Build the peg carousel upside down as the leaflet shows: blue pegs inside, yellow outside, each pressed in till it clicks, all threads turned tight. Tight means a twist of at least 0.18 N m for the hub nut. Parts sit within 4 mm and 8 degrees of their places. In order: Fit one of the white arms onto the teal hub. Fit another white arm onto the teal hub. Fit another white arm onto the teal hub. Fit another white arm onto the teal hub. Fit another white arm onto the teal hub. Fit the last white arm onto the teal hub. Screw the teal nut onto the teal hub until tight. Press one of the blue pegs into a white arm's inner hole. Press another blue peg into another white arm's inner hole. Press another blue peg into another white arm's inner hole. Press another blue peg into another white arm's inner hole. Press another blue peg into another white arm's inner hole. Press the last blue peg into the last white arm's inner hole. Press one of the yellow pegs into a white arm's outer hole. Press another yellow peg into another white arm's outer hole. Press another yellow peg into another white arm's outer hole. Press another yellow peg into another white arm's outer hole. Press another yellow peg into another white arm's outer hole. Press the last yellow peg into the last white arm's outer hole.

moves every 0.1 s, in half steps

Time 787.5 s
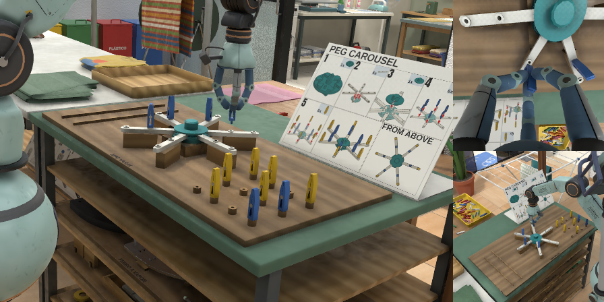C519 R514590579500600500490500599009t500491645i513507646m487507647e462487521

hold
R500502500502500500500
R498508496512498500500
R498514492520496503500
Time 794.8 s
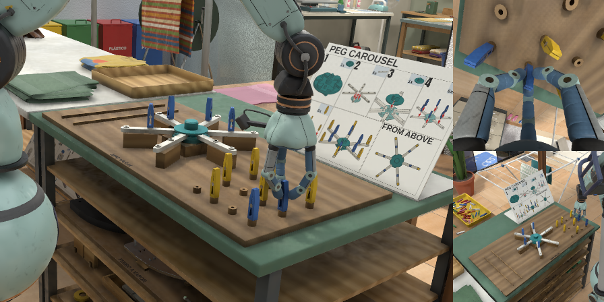C519 R538605490500600500577500564014t500487647i514508647m486508647e476480484

Rt500502498i494497497m506497497
Rt500504497i488493494m512493494
Rt500506496i484491492m515492493
Rt500507496i486494493m514494493
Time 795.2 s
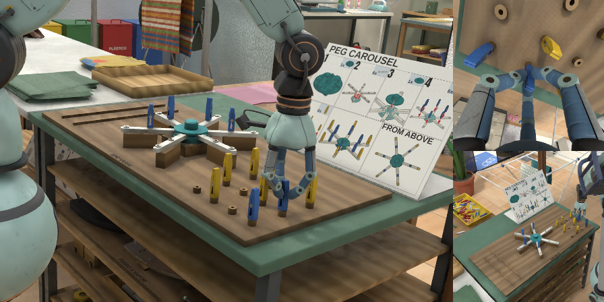C519 R537605490500600500577500564010t500489645i513506646m487506646e476480484

Rm514496494
hold
R500496500
R500476500
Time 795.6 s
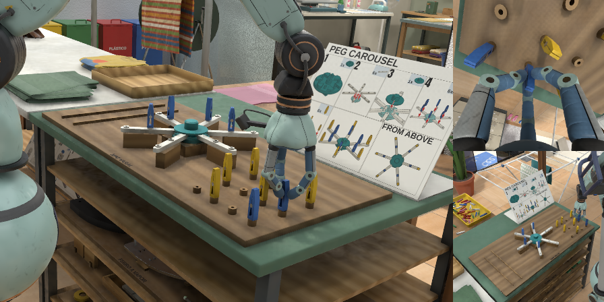C519 R538605490500600500577500564010t500489645i513506646m487506646e476480484

R498452500
R494422504500504500500
R486406514500512500500
R459424545500526502500
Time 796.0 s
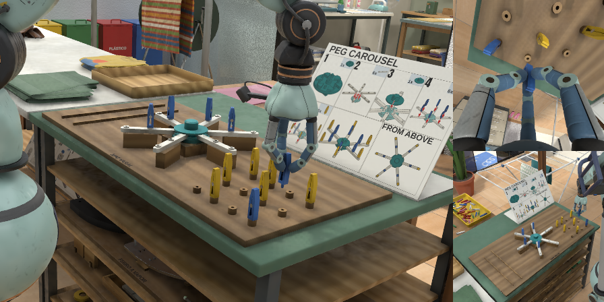C519 R536590492501600500580499560010t500489645i513506646m487506647e467473483

R432458578500540502500
R417484596500548502500t500506497i486496493
R413496598502552502500m515496492
R413500600502556500500
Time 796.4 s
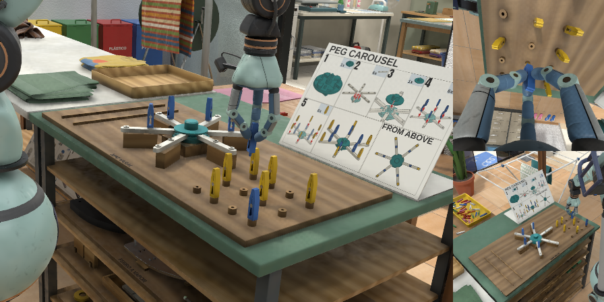C519 R520584510500600500595500530010t500490645i513506646m487506647e455467489

R411502600502558500500
R411502602502558502500
R413502600502554502500
R413500600502552502500
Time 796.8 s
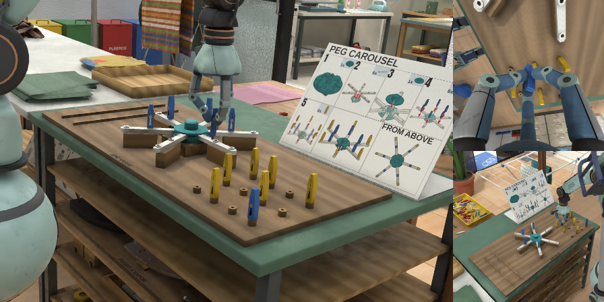C519 R501584532501600499599499488010t500490645i513506646m487506646e446464494

R411502600504548502500
R418506592504538502500
R428512584502528502500t500505498
R450524559502514502500
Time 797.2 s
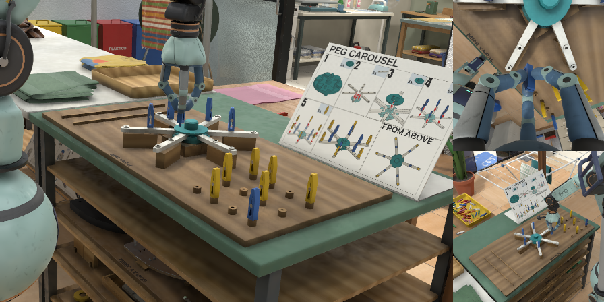C519 R484585552501600499592499460010t500489645i513506646m487506646e442465501

R475532531
R492524510
R498508502
hold
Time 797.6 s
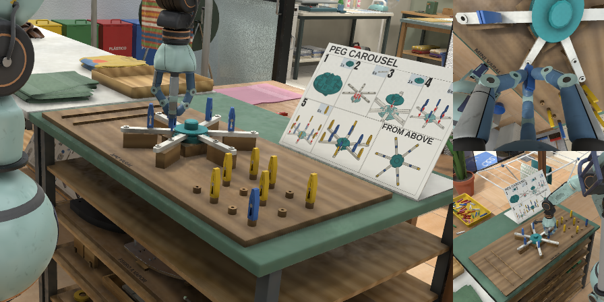C519 R480590556500600500591500458010t500489645i513506646m487506646e443467505

hold
R498510498498502496500m516497493
R496518498498502492500
R496518498498500494500
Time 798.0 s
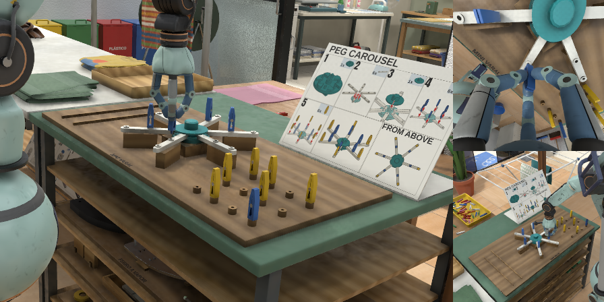C519 R480592555503600499591497458010t500490645i513506646m487507646e443467505

R498512500t501504498i486496493m516496492
R500508498
R500506498t501504498
R500504498t501504498
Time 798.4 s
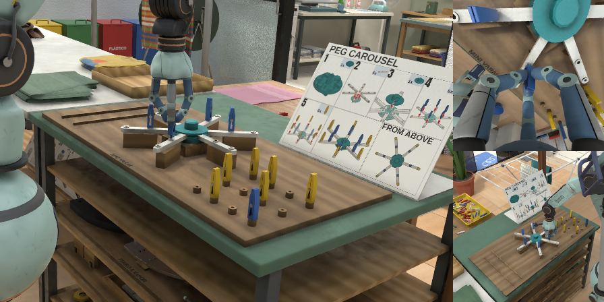C519 R480594555504600499591496458010t500490645i513506646m487507646e443467506

R500504498t501504498
R500506500t501504498i485497493
R500506500t501504498
R500504500t501503498
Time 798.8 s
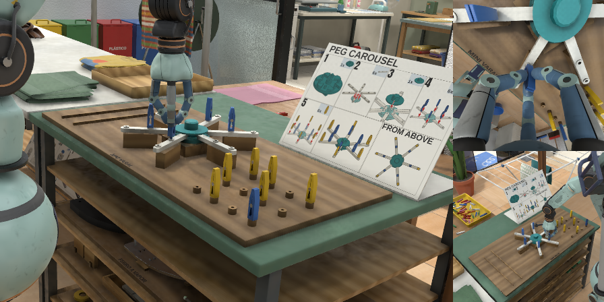C519 R480595555504600499591496458010t500490645i513507646m487507646e443468507

R500504500t501503498
Rt501503499
Rt501503499
Rt501505498i481494490m518495491
R498506500500500498500t501509495i477492486m523493487
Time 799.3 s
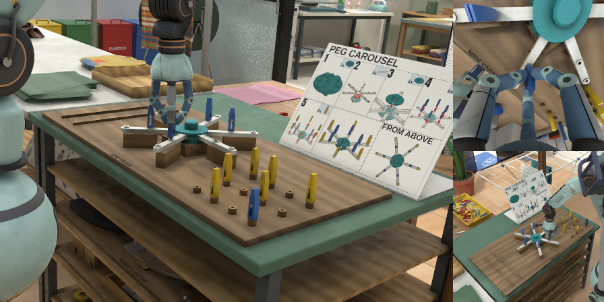C519 R480595555504600499591496458010t500490645i513506646m487507646e443468507

R498512502500500496500t501510495i476492486m524493486
R498514502t501509495
R500516500t501509496i478493488
R500518500t501508496
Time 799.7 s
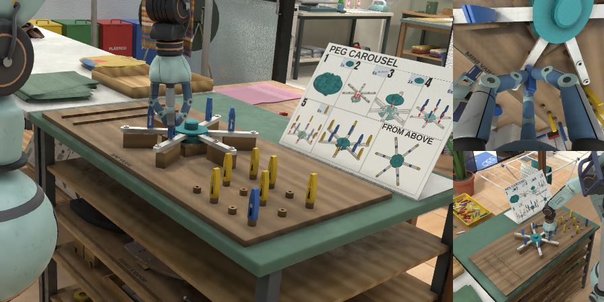C519 R480596555506600499591494458009t500491645i513507646m488507646e443468507

R500520500t501508496
Rt501508496i477493487
hold
hold
R500506500
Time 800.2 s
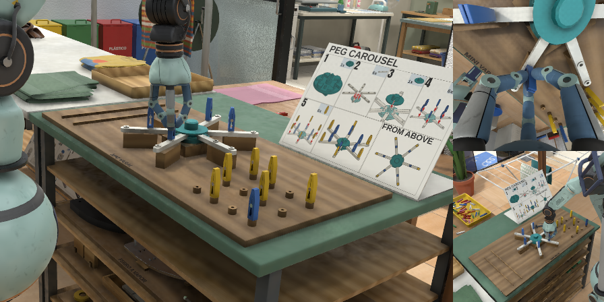C519 R480597555506600499591494458009t500491645i513507646m488507646e444468508

R500500500t501506497i483494491m517493490
R500500500t500502499i494498497m507498497
Rt500499500i501500500m499501500
Rt500497500i502502500m498502500
Rt500495500i504502500m496502500
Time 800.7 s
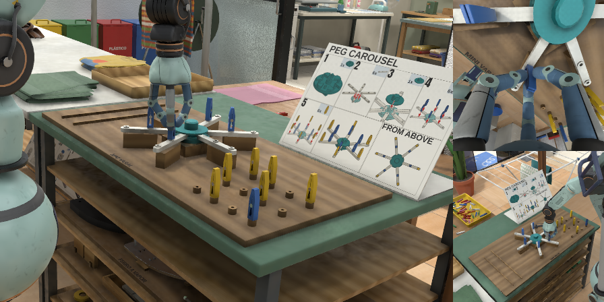C519 R480597555506600499591494458014t500488645i515508646m485508646e443468508

R500500500498500500500t500488501i507505500m493505500
R500500500m493504500
Rt500493501i503503500m496502500
hold
hold
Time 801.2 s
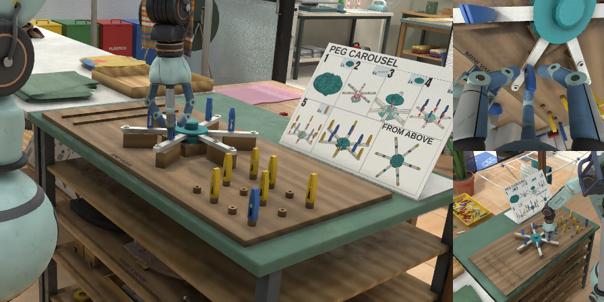C519 R480597555506600498591494458031t500477646i521512646m479512646e444468508

R500496500
R500476500
R502454496
R513442474500494500500
